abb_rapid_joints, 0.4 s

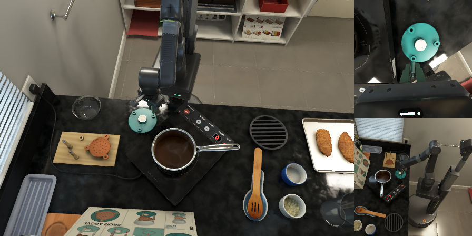R joints -10 14 113 0 52 34, 379 -11 93, 0 0 -100, -42 -91 0, 13. Torso joints 478. Base. Camera 868 199 1010, -45 -9 -89, -24 97 3
MoveAbsJ [-9.7,14.5,113.4,0.0,52.2,34.2], vmax, fine, tool0;
g_MoveTo 13.1;
Set_torso [478.4];
Set_base [0.0,0.0,0.0];

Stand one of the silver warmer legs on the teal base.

MoveAbsJ [-9.7,15.0,113.6,0.0,51.5,34.2], vmax, fine, tool0;
g_MoveTo 0.0;
Set_base [0.1,0.2,0.0];
